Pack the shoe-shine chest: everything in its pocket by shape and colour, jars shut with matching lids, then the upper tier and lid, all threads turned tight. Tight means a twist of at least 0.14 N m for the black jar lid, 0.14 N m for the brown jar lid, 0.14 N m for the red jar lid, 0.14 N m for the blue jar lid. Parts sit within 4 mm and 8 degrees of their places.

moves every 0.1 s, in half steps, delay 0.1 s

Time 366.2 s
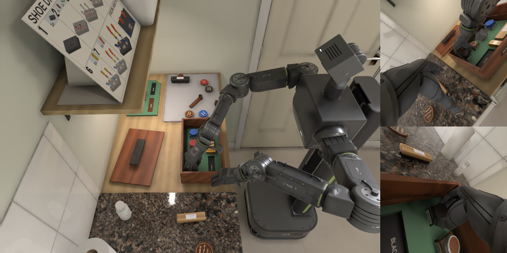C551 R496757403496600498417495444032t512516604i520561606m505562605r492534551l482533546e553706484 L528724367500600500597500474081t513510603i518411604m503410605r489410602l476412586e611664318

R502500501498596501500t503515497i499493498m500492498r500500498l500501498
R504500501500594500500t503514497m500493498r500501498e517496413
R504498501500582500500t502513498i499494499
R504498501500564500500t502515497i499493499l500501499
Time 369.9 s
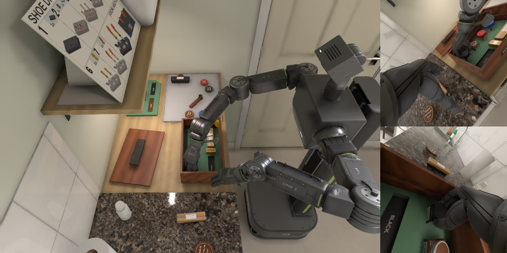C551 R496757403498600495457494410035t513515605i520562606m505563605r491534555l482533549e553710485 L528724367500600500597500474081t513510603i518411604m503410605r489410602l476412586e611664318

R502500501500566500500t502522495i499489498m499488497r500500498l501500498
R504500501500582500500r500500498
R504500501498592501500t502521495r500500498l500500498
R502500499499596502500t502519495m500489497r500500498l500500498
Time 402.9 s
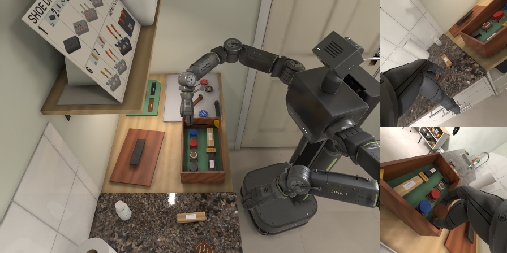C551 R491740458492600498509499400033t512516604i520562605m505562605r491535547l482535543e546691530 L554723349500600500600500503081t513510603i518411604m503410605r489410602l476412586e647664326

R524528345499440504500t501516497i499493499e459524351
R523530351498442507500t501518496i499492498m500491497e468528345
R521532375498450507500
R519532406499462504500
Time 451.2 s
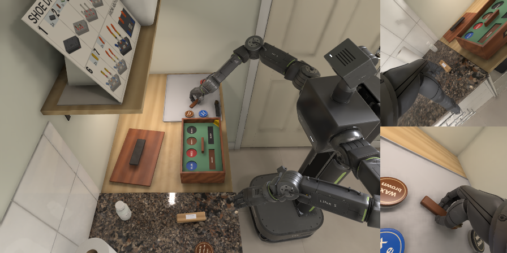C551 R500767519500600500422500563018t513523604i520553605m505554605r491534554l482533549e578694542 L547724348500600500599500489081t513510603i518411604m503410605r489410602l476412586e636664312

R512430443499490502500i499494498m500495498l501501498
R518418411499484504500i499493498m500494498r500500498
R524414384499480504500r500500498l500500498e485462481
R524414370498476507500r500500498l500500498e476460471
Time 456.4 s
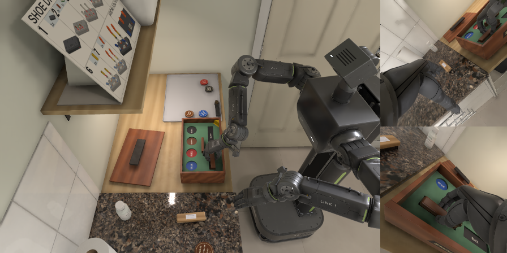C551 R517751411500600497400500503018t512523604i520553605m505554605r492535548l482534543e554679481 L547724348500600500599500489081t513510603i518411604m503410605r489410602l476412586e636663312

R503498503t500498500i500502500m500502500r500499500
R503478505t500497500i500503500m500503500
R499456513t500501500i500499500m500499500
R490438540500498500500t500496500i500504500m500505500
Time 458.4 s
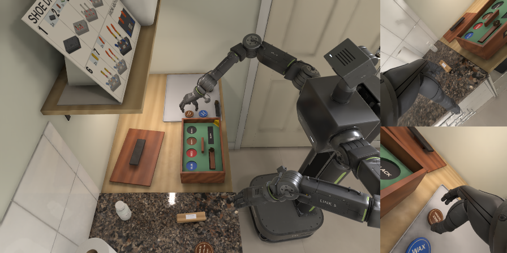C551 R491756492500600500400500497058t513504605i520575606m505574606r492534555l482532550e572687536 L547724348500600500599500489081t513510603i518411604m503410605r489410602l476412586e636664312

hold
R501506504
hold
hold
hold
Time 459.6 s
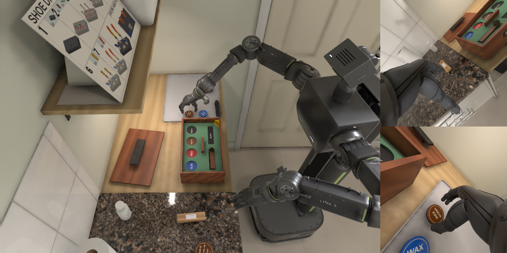C551 R490760494500600500400500497058t513504604i520575606m505574606r492534555l482532550e572690536 L547724348500600500599500489081t513510603i518411604m503410605r489410602l476412586e636664312

hold
R502510501
R502522501
R502528501
R502528499t500503500i500499500m500497500
R502520499t500505500i500493500m500495500
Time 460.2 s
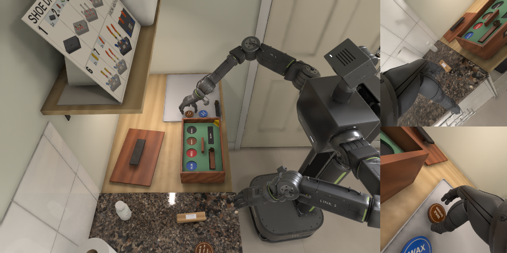C551 R490763494500600500400500497058t513504604i520575606m505574606r492534555l482532550e571692536 L547724348500600500599500489081t513510603i518411604m503410605r489410602l476412586e636664312

R502512499i500490500
Rt500505500i500495500m500495500
Rt500504500i500496500m500495500
Rt500503500m500498500
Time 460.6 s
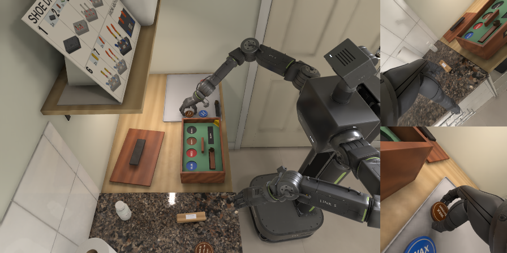C551 R490766494500600500400500497047t513508605i520567606m505569606r492534555l482532550e571693535 L547724348500600500599500489081t513510603i518411604m503410605r489410602l476412586e636664312

R502496501t501509499i499494499m500496499r500500498l500501499
R502478501t501516498i499491499m500494498l501500498e499486498
R502452501t501518498i499490499m500492498r500500497e505478503
R502414499t501519497i499489498m500491498l501500498e512462507
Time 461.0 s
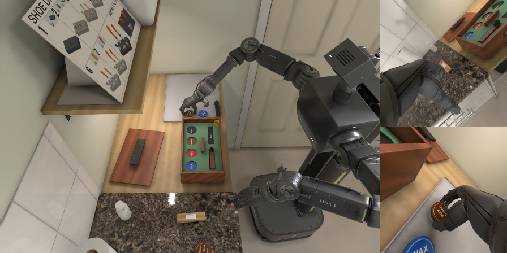C551 R490764494500600500400500497044t513510604i520566606m505567605r492534554l482533549e571692536 L547724348500600500599500489081t513510603i518411604m503410605r489410602l476412586e636664312

R503384495498498501500t501519497i499488498r500500498l500500498e517456510
R504372483500490500500r500500498l500500498e514454505
R507380463500480500500i499489498r500500498l500500498e507456496
R508414426502462501500
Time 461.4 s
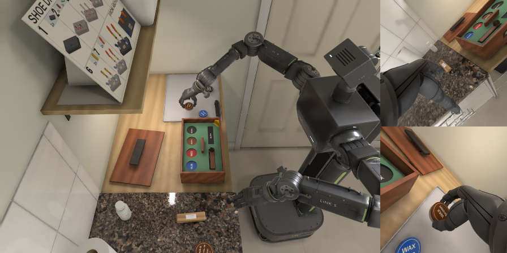C551 R490746493499600500400499495043t512510604i520566605m505566605r492534551l482533546e574686537 L547724348500600500599500489081t513510603i518411604m503410605r489410602l476412586e636664312

R509448392505444503500r500500498l500501498
R510476365505430503500
R513490352505424503500e453496440
R514496348505420503500t502520497r499501498l500501499e448500429
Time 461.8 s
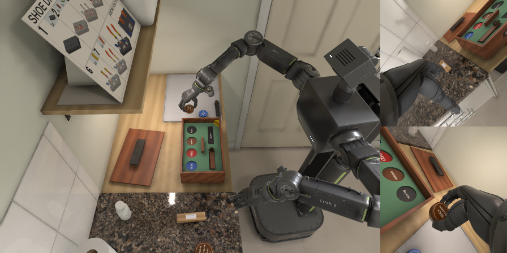C551 R491737475498600502407499464043t512510604i520565605m505566605r492534549l482534544e571681533 L547724348500600500599500489081t513510603i518411604m503410605r489410602l476412586e636664312

R514500348507420502500
R513502352507422502500
R514510362506428500500
R512526394504444501500
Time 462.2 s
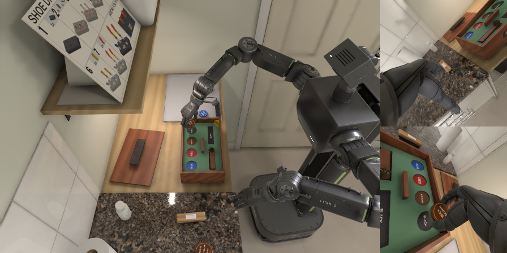C551 R493737450495600505432501426043t513510605i520565605m505566605r491535548l482534543e562682520 L547724348500600500599500489081t513510603i518411604m503410605r489410602l476412586e636663312

R509542432502464501500
R506552467
R503550489e492522486
R502536501498498501500
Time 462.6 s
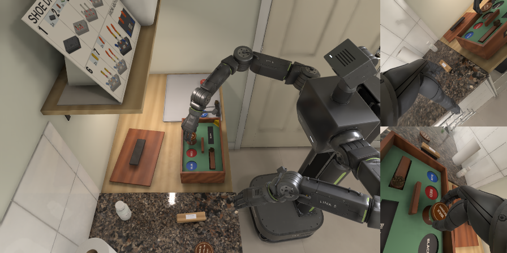C551 R494744438494600506449502414043t513510605i520565605m505566605r491535548l482534543e557688511 L547724348500600500599500489081t513510603i518411604m503410605r489410602l476412586e636664312

hold
R502506501
hold
hold
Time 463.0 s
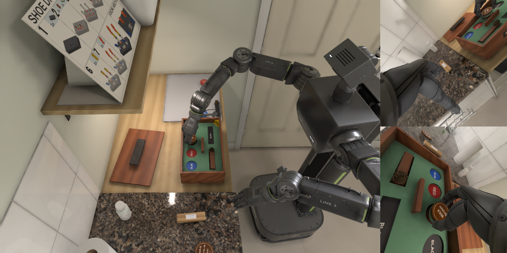C551 R494748438494600506450502414043t513510605i520565605m505566605r491535548l482534543e556689510 L547724348500600500599500489081t513510603i518411604m503410605r489410602l476412586e636664312

hold
hold
R503498503
hold
hold
R503498503
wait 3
R502506501
R502512499501500498500
R505512497
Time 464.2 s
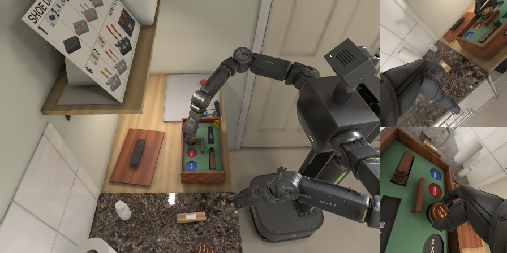C551 R494748438494600506450502414043t513510605i520565605m505566605r491535548l482534543e556689511 L547724348500600500599500489081t513510603i518411604m503410605r489410602l476412586e636664312

R507506494
R507502496
hold
R502502501495502495500
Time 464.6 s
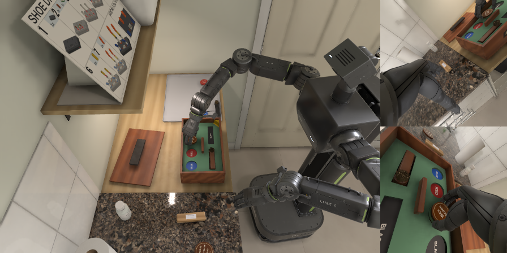C551 R494750437495600506450503414043t513510605i520565605m505566605r491535548l482534543e556690510 L547724348500600500599500489081t513510603i518411604m503410605r489410602l476412586e636664312

R499506504490502492500
R498510507489500490500
R498510507492500492500
R499506504495500495500
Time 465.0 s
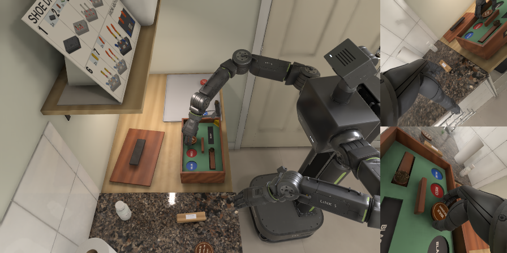C551 R494751438499600502449501414043t512510605i520565605m505566605r491535548l482534543e556692510 L547724348500600500599500489081t513510603i518411604m503410605r489410602l476412586e636664312

hold
hold
hold
R503500503t502515498i499492499m500494499r500501499
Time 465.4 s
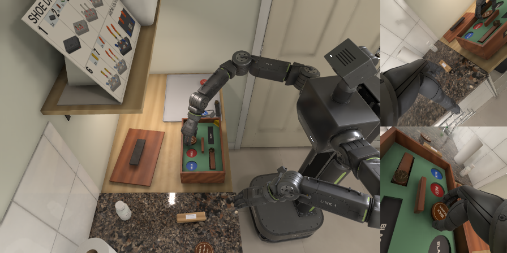C551 R494751438501600500449500414043t513510605i520565605m505566605r491535548l482534543e556694510 L547724348500600500599500489081t513510603i518411604m503410605r489410602l476412586e636663312

Rt501505500i500497500m500498500r500501500
R503498505t500499500i500501500m500501500r500499500
R503494503t500499500i500501500m500501500r500499500
R503476503t500498500i500502500m500502500
R503454505t500498500i500502500m500502500
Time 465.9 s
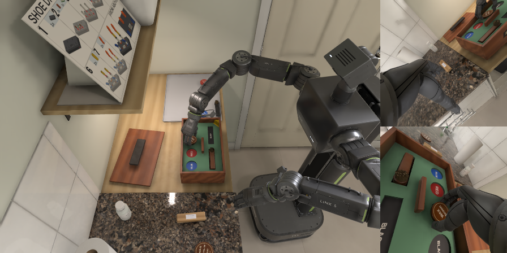C551 R494751438501600500449501414047t513508605i520567605m505568605r491534548l482535543e556694511 L547724348500600500599500489081t513510603i518411604m503410605r489410602l476412586e636663312

R507438521t500495500i500506500m500506500r500500501l500500501
R513436544t500496500i500507500m500506500r500500503l500499503e518472537
R522450583500498500500e531476564
R530466616r500499505l501498503
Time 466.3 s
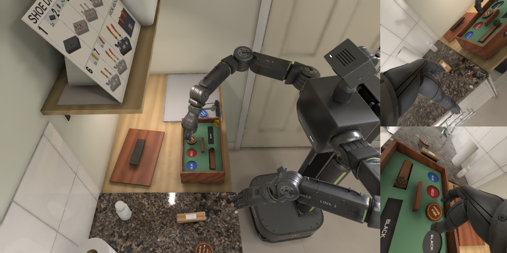C551 R495742442500600500449500414057t513504605i521573606m505573605r491534550l482534545e558690514 L547724348500600500599500489081t513510603i518411604m503410605r489410602l476412586e636664312

R534482640l501498503
R537492652i499500500r500500504l501499502
R538500655500498500500r500500502
R540508655l500500501e577518590
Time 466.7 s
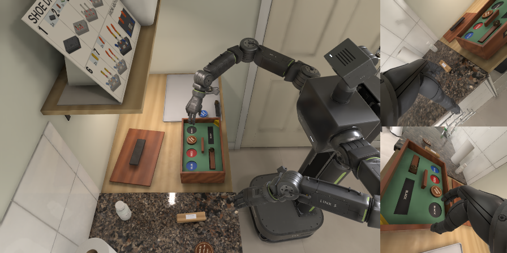C551 R500738465500600500450500414058t513503605i520575605m505574605r492533554l482532548e567689530 L547724348500600500599500489081t513510603i518411604m503410605r489410602l476412586e636663312

R540516653t500501500r500500501e578516579
R540524653l500500501
R539530651501498498500l500501501
R539532651
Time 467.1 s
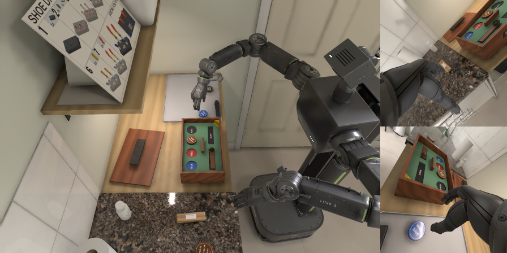C551 R507741490500600500451500413058t513504605i520575605m505574605r492534555l482532549e580692544 L547724348500600500599500489081t513510603i518411604m503410605r489410602l476412586e636664312

R537534652
R537534652500498500500
R537534650
R539534649
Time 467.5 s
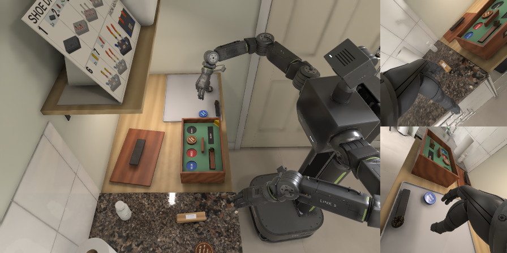C551 R513747515500600500452500413058t513504605i520575605m505574605r492534555l482533550e592697553 L547724348500600500599500489081t513510603i518411604m503410605r489410602l476412586e636664312

R537538643502498499500
R535544634
R526550599e510506506
R517552564e500504500
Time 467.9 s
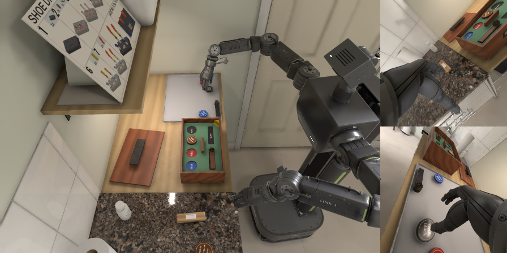C551 R519754539500600499452500412058t513504605i520575605m505574605r492534555l482533550e600699556 L547724349500600500599500489081t513510603i518411604m503410605r489410602l476412586e636664312

R510538530
hold
hold
hold
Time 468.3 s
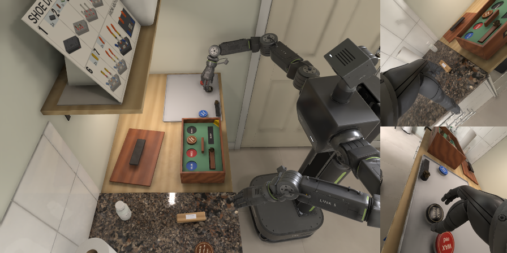C551 R520760545501600500452500412058t513504605i520575605m505574605r492534555l482533550e600700556 L547724349500600500599500489081t513510603i518411604m503410605r489410602l476412586e636664312

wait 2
R501498498
R501498496
hold
R501498496
hold
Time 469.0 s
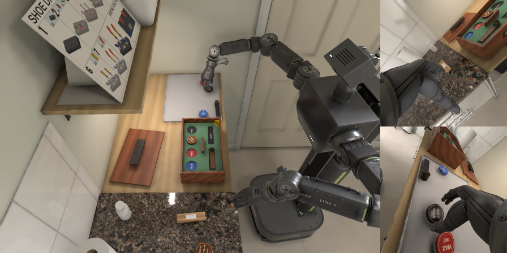C551 R520760545501600500452500412058t513504605i520575605m505574605r492534555l482533550e600700556 L547724348500600500599500489081t513510603i518411604m503410605r489410602l476412586e636664312

hold
hold
R504510499501500502500
R506520498
R506528500
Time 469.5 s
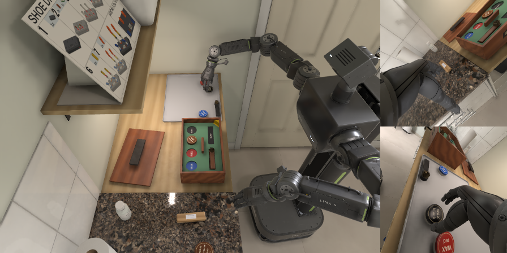C551 R520760544500600500452500412058t513504605i520575605m505574605r492534555l482533550e600700556 L547724348500600500599500489081t513510603i518411604m503410605r489410602l476412586e636664312

R504526501t500502500i500498500m500497500
R502520499t500508500i500492500m500495500
R501512498t500510500i500490500m500495500
Rt500504500i500496500m500495500
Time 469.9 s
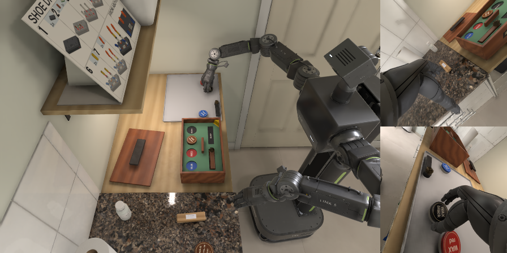C551 R520765544500600500452500412053t513506605i520572606m505572605r492534555l482533550e599701556 L547724349500600500599500489081t513510603i518411604m503410605r489410602l476412586e636664312

Rt500499500m500495500
Rt500503500i500498500m500499500
R501496498t501511499i500494499m500497499r500500498l500500499
R499478488t501519497i500491499m500494498l501500498
R494458470t501519497i499491499m500493498r500500497
